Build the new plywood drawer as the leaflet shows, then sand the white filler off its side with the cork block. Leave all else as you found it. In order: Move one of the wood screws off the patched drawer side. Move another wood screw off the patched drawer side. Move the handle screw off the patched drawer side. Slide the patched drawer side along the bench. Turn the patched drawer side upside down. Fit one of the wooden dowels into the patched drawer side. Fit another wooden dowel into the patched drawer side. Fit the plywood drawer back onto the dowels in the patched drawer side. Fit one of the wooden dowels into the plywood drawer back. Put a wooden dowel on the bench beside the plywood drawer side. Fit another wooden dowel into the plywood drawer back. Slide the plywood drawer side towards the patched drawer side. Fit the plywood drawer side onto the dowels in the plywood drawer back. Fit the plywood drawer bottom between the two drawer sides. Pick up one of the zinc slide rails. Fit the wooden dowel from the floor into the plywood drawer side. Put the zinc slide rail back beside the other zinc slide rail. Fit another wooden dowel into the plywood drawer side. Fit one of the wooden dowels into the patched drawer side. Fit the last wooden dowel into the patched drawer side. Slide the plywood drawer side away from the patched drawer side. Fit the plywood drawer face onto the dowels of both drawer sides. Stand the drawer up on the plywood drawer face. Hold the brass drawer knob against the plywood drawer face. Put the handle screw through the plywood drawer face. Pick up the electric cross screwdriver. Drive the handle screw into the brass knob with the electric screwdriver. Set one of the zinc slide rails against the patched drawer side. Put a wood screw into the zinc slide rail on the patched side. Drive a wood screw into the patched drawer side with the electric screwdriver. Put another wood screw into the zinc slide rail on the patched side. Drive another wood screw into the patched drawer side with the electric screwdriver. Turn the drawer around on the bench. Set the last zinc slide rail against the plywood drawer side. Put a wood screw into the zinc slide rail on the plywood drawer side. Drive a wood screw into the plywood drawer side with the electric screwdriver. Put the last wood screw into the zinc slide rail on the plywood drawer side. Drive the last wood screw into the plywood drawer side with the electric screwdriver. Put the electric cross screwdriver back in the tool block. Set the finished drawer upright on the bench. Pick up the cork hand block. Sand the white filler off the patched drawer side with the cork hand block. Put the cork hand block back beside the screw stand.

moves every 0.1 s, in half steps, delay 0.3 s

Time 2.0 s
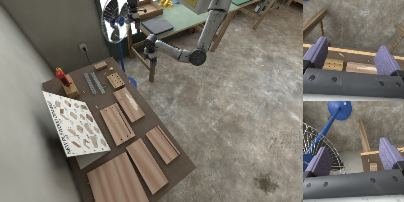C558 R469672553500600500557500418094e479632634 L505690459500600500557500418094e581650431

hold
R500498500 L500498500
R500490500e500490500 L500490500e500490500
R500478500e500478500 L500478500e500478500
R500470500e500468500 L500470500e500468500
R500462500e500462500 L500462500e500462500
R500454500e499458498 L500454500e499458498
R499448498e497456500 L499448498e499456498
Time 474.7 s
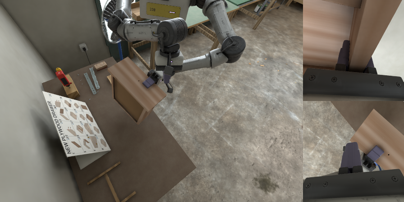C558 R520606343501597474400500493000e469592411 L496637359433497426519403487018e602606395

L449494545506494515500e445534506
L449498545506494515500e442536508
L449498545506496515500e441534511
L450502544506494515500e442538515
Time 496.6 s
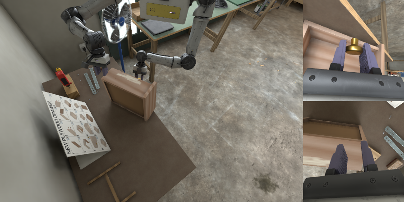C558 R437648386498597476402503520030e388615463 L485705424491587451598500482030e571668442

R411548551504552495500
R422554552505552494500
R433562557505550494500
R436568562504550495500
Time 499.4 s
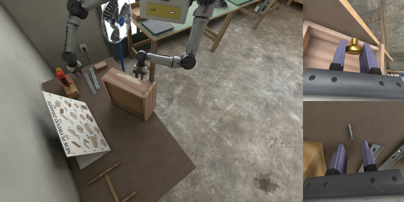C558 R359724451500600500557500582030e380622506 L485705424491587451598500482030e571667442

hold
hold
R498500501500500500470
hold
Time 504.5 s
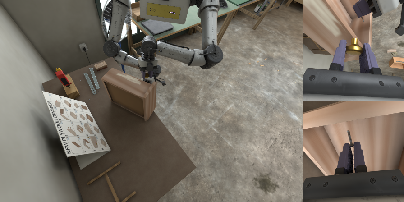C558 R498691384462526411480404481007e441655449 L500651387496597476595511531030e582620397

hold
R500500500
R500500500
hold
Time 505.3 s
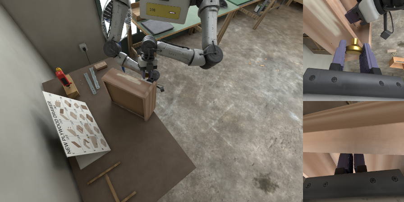C558 R495693375462526411481404480007e442653446 L500651387496597476594511531030e582620397

R509498496500500500500
R508498494
hold
hold
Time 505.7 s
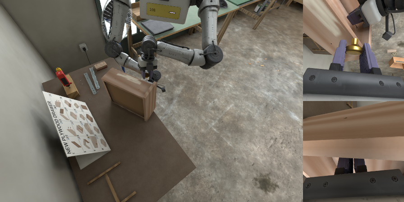C558 R497693375462525411482404481007e444653445 L499651387496597477594511531030e582620397

hold
hold
hold
hold
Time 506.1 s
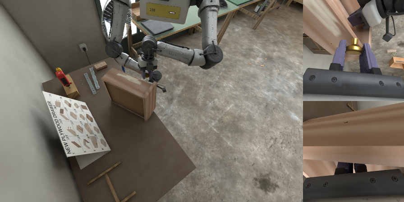C558 R498693374462525411482404480007e445653445 L500651387496597476594511531030e582620397

R506500498
R509500496
R511500495
R511498495
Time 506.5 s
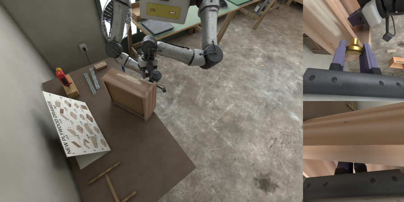C558 R498693374462525411482404480007e445653445 L500651387496597476594511531030e582620397

hold
hold
hold
R500502500500500500515
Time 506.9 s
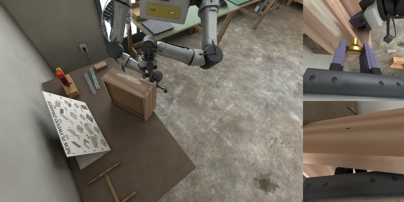C558 R500693373462525411482404480007e447653444 L500651387496597476594511531030e582620397

hold
R500500500
hold
hold
hold
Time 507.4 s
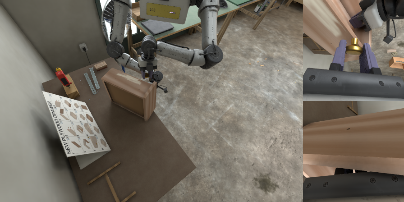C558 R500693373462525411482404480009e447653444 L499651387496597476595511531030e582620397

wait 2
R502496513
R504494529
R504492549
R499490563500500500540
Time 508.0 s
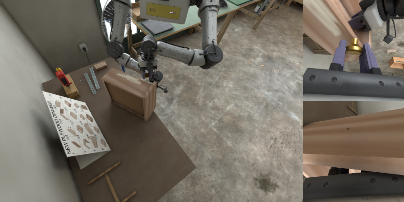C558 R500693373462525411482404480022e447653444 L500651387496597476594511531030e582620397

R482492573500500500540
R461498578500500500540e446504532
R446500585498500501540e436500537
R438504588498500501540
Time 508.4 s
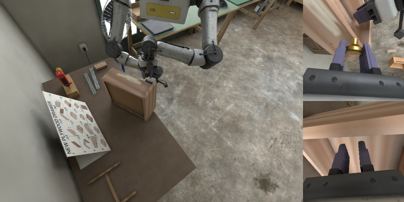C558 R500691384463526411482404480022e444655447 L500651387496597477595511531030e582620397

R435506587500502500540
R435504587500502500534
R437504586
R435504587
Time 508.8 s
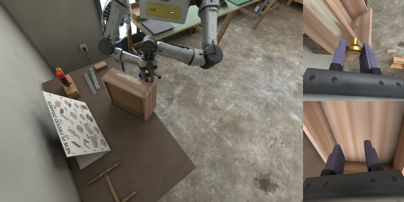C558 R489691402463525411482404480046e431655456 L500651387496597476594511531030e582620397

R435506587
R433504581497502500500
R423502554487508489500
R409502522476514478500
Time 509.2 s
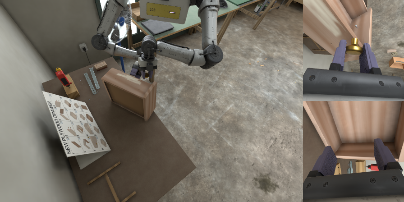C558 R475692421462525411482404480075e417654467 L500651387496597477594511531030e582620397

R399498495467518472500e448474558
R393498482465520469500
R391500481464522467500
R390498479464522467500
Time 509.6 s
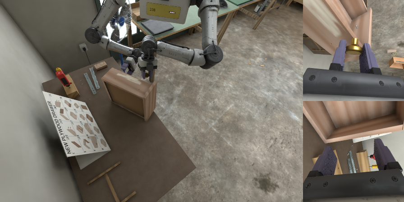C558 R457692430459519411470405493075e404650479 L500651387496597476594511531030e582620397

R390498479464522467500
R391500481465520469500
R391500481465520469500e479474513
R391500481464522467500e482476509
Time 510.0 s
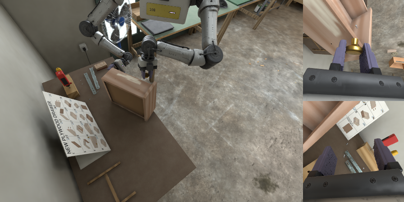C558 R434692426448507415449417524075e395643488 L500651387496597476594511531030e582620397

R390500479464522467500
R393502482465520466500
R393502482465520466500
R393502482465522466500
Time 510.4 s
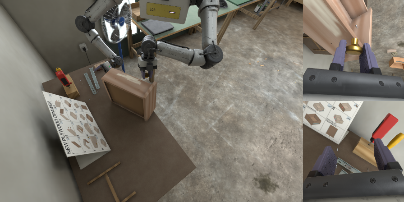C558 R410692422436499423438441552075e391638492 L499651387496597476594511531030e582620397

R393502482465522469500
R395502483465520469500
R415502486473516473500
R440502489480512480500e496492491
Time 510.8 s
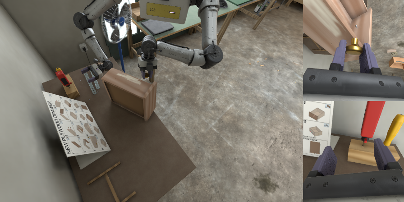C558 R387692418424497434437474573075e388635494 L500651387496597476594511531030e582620397

R471502494490506490500
hold
hold
hold
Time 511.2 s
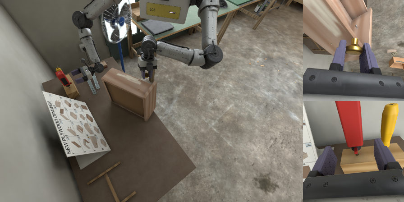C558 R370693415418499443443499582075e387634493 L499651387496597476594511531030e582620397

R491500494
R481500487499500498500
R470498480
R467498475
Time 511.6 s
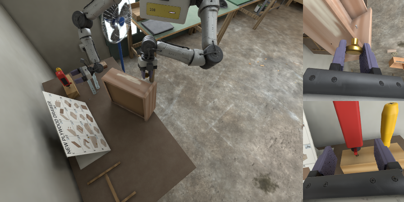C558 R370693415418500443443499582075e387633493 L500651387496597476595511531030e582620397

R467500475
R469502478
R470500480
R470498480
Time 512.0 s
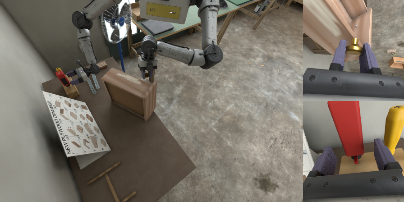C558 R363693410418500443443500582075e387633491 L499651387496597476594511531030e582620397

R470500480
R471500481
R483500487
hold
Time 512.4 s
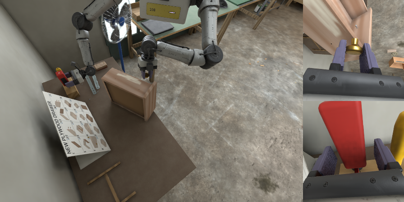C558 R357693406418500443443500582075e388634488 L499651387496597476594511531030e582620397

hold
R501500502500500500460
R498500501500500500460
R500500500500500500460
